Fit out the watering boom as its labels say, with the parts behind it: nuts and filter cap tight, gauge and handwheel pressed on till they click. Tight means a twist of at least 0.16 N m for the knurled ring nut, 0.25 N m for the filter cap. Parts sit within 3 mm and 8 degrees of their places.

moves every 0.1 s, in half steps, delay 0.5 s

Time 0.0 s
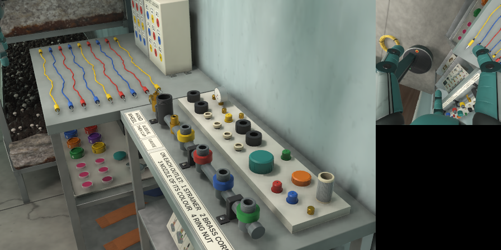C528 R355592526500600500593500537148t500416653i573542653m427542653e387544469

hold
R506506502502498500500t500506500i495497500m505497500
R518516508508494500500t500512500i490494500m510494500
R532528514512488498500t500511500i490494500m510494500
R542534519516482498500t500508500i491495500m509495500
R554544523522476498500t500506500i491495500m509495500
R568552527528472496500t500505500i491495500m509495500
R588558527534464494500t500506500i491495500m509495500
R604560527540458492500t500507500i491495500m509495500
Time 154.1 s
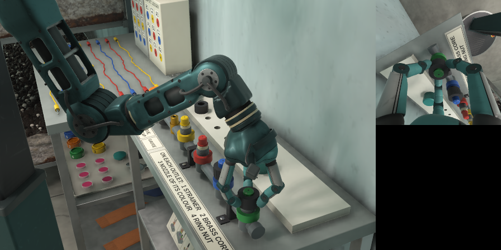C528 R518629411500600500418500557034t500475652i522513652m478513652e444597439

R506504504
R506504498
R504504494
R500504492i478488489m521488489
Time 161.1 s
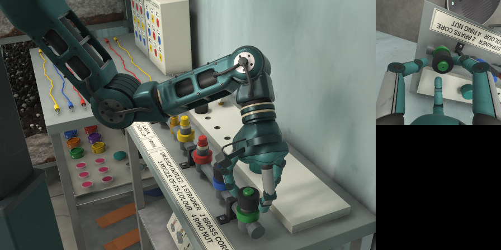C528 R525629414500600500483500599056t500466652i536521653m471517652e461587441

R429506543
R469504570i505503502
R517502570i505503501
R551502555i501500500
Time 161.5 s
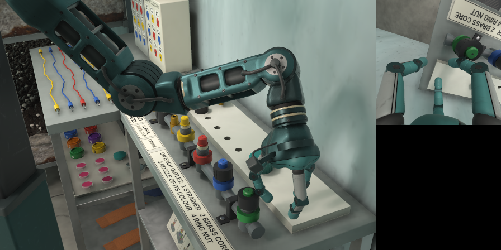C528 R532629403499600500484500599050t500465652i526515650m470517652e464585435

R576500513i498499500
R578500473i496498500
R537498432i495497499
R485500414i495497499
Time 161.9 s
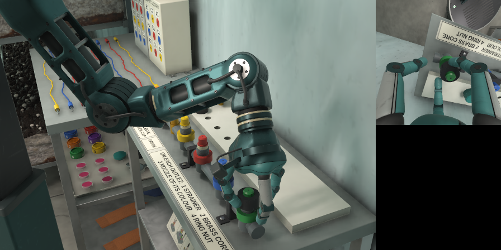C528 R520630410500600500483500599055t500465652i532519653m470517652e456591440

R435504441
R414506495
R429506543i505503501
R467504568i507504502
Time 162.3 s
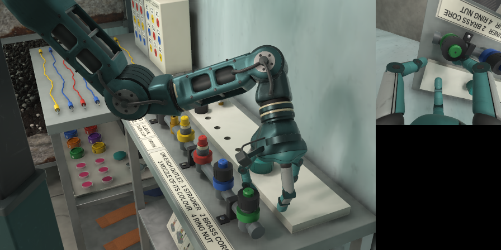C528 R534630411500600500483500599055t500465652i533519653m470517652e467583438

R513502574i507504502
R549502559
R574502517
R576502475i496498499
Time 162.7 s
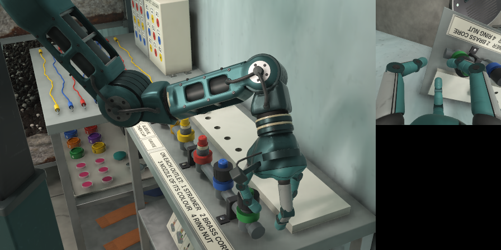C528 R523630403500600500483500599050t500465652i526515651m470517652e457590437

R537500432i495497499
R485500414
R433502443
R412506497
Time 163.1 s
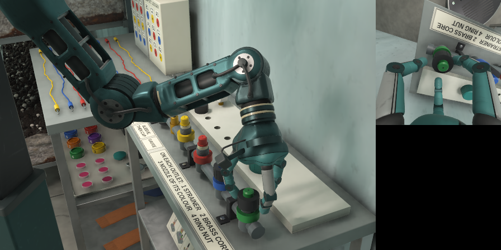C528 R526630415500600500483500598057t500465652i535520654m470517652e462587441

R429508543i505503501
R465506568i507504501
R511504576i507504501
R549504563i502501500
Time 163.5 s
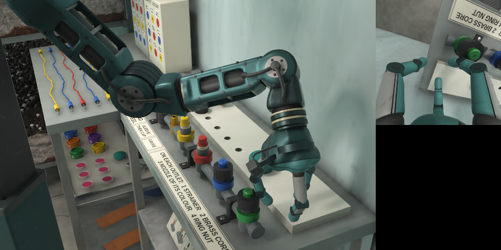C528 R532630402500600500483500599051t500465652i527516652m470517652e464585435

R574504525i498499500
R576502481i496497499
R533500434i496498499
R481498410i497498500
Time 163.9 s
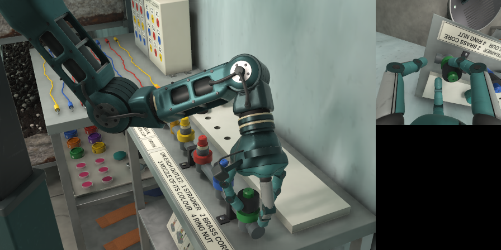C528 R520630409500600500483500598056t500465652i533519653m470517652e456591440

R425504431
R400508481
R418506537i505503501
R453502569
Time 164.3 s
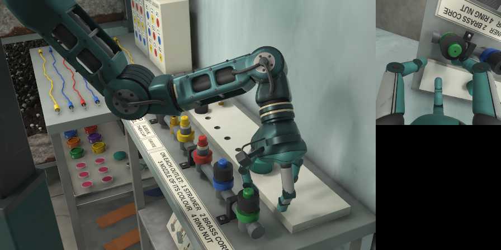C528 R534631412500600500483500599055t500465652i533519652m470517652e467583438

R483500562
R494502532
hold
hold
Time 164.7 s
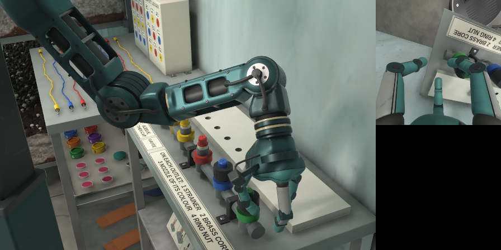C528 R521630402500600501483499599052t500465652i529517652m470517652e455591437

hold
hold
hold
hold
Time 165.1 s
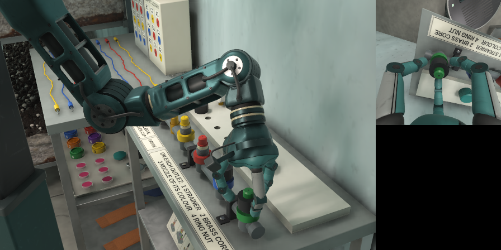C528 R518631412500600500483500599054t500465652i531518652m470517652e452593441

R500500500500466500500t500505500i495497500m504498500
R500500500500434500500t500510500i491495500m508495500
R498500500500418500500t500509498i489493497m511494497
R498498500500418500500t500501500i499500500m500500501
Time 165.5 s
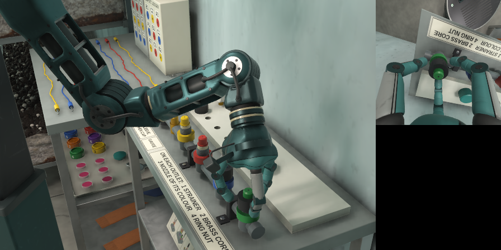C528 R517630412500600500483500599054t500465652i531518652m470517652e452593440

R498500500500418500500t500502500i498499500m502499500
R500500500500424498500t500516494i481489492m518489492
R500500500500454498500t500529485i466480477m534480477
R500500500500496500500t500533481i462478471m538478471
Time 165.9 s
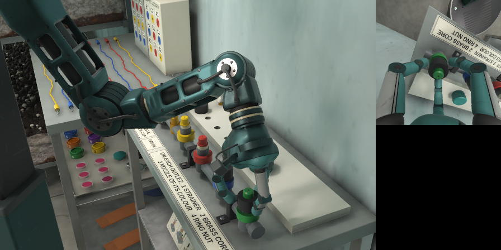C528 R518631412500600500455500589041t500472652i525515652m475514652e448595440

R500500500500544500500t500529485i466480476m534480476
R500498500500578500500t500527486i468482478m532482478
R500498500500594500500t500525487i469482480m530482480
R500498500500596500500t500525488i470483481m530483481
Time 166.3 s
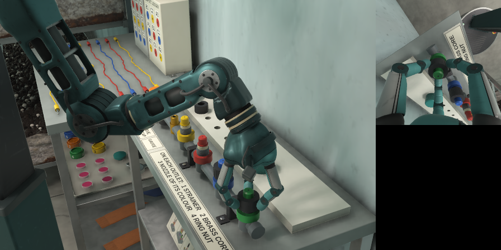C528 R517631412500600500415500552034t500474652i522513652m478513652e443597439

R500498500500596500500t500524488i471483481m529483481
R500498500500598500500i471483482m529483482
R500498500500600500500
R500498500500594500500i472484482m528484482
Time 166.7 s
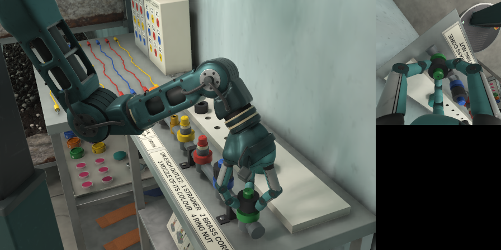C528 R517631412500600500438500578033t500475651i521512651m479512651e447596440

R500498500500564502500i471483482m529483482
hold
R500498500500508500500
hold
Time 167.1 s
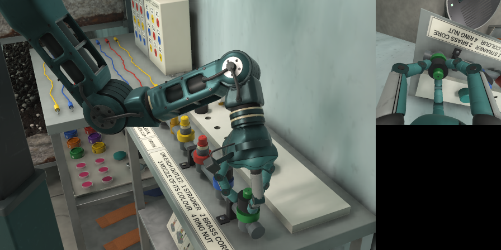C528 R517631412500600501500499600034t500474651i521512651m478513651e456591440

Rt500518492i478487488m522487488
Rt500506498i492495497m508495497
Rt500499500i501500500m499500500
Rt500499500
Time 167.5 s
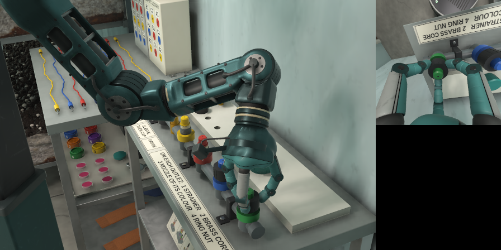C528 R518631412500600500534500594033t500475651i521512651m479512651e460588439

Rt500499500i501501500m499501500
R500500500500502500500t500498500i501501500m499501500
R500500500500498500500t500495500i504502500m496502500
R500490500500494500500t500495500i505503500m495503500
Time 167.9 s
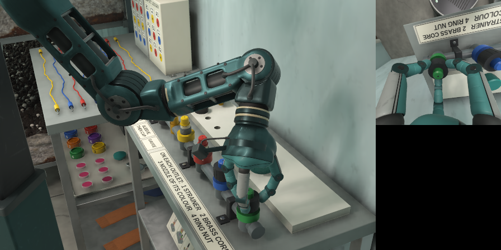C528 R518630412500600500534500594036t500473652i522513652m477513652e460588439

R498478502500490500500
R498462508500480500500
R496452518500470500500t500499501
R494454534500464500500
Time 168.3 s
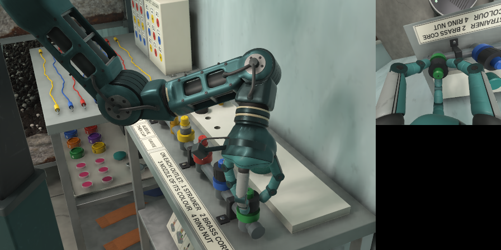C528 R518630412500600500535500594042t500470652i525514652m475514652e460588439

R491464546500462500500
R491474558500462500500m500500501
R491482566500462500500
R489490576500462502500
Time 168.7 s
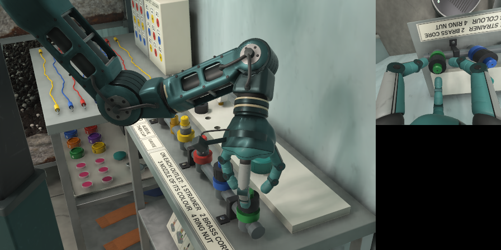C528 R517623413501600500522500598050t500467652i529517652m471517652e460589440

R487494586500462502500
R485500600500464500500
R485504610502468500500
R483510614502468500500
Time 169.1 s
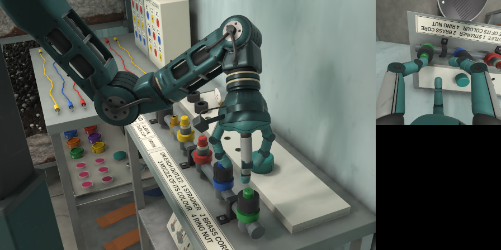C528 R515617425501600500495500600051t500466653i529517652m471517653e456591446

R485512612502468500500
R485516612500472500500
R485518612500476500500
R483520612502480500500
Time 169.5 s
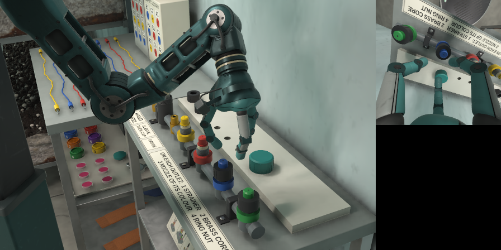C528 R512617444500600500469500595051t500466653i529517652m471517653e451594454

R483520612502484500500
R485520610502488500500
R485520610502490500500
R485522612
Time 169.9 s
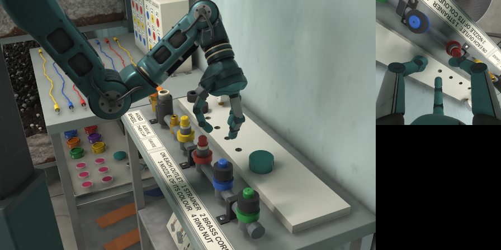C528 R509620468500600499451501587051t500466653i529517652m471517653e447595462

R483522612502496500500
R483522610500496500500
R485522610500494500500
R485522606502490500500
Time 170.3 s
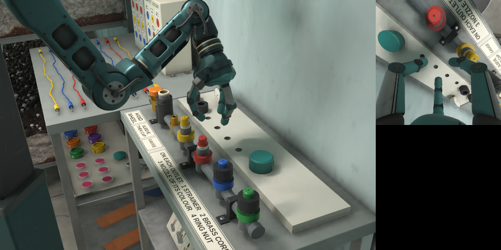C528 R505624491500600500442500582051t500466653i529517652m471517653e445593471

R485522600502486500500
R487522586502486500500
R491518570502488500500
R493516552
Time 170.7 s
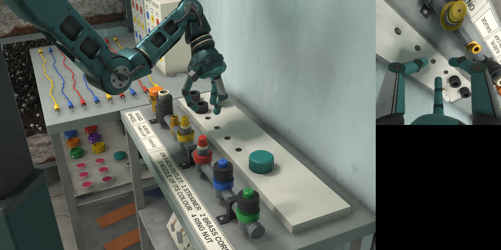C528 R502629514500600499439501580051t500466653i529517652m471517653e446588483

R496512536
R498510520
R498506510500498500500
hold
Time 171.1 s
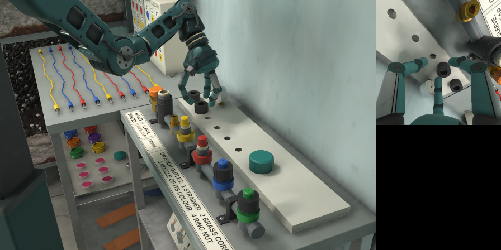C528 R499633530500600500433500574051t500466653i529517652m471517653e446583491

R500500500
hold
hold
R502510500
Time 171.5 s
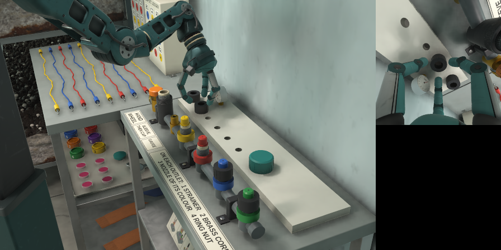C528 R498636537500600500431500573051t500466653i529517652m471517653e447579497

R500520500
R500526500
R500526500
R500520500
R500512500
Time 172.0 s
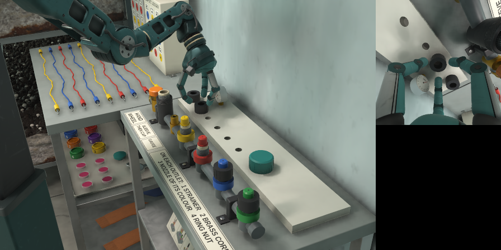C528 R498636537500600500431500572051t500466653i529517652m471517653e447579497

R500506500
hold
hold
Rt500503500i498499501m503498500
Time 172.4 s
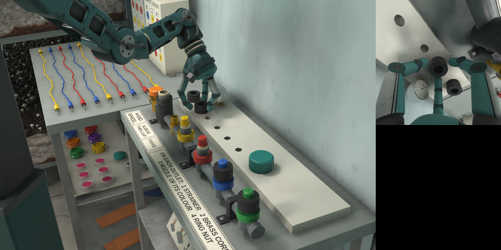C528 R498642537500600500431500573051t500466653i529517652m471517653e447579497

Rt500506500i497498501m505497500
Ri496498501m505497500
Rt500506500i495497500m505497500
Rt500503499i495497498m504497498
Rt500512496i485492494m514492494
R500498500t500518492i477487488m523487488
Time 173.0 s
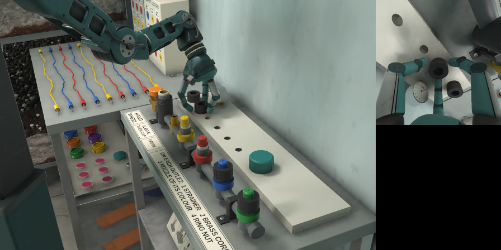C528 R498643537500600500431500572048t500468653i528516653m472516653e447579497

R500488498t500518492m523487488
R500476494500498500500t500516493i480488490m520488490
R500462480500492500500t500515494i482489491m519489491
R498450462500486500500t500514494m518490491
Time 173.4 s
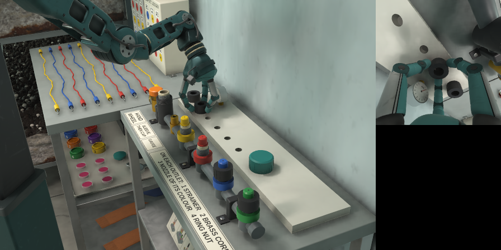C528 R498643537500600500431500572037t500473652i524514652m477513652e447579497

R497446434500480500500t500513495i483490492m517490492
R497448412500474500500i484491492m516490492
R497458394500468500500
R497464388500462500500i484491493
